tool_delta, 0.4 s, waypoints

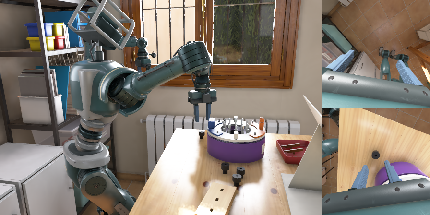R 165 369 1131, 1 100 -3, 96 0 29, 42. L -111 278 1649, 0 100 0, 48 0 -88, 110. Base. Camera 465, -1 27 96, 100 3 0

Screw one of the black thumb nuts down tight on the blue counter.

R512501543499502457500 L500500500 B500500500
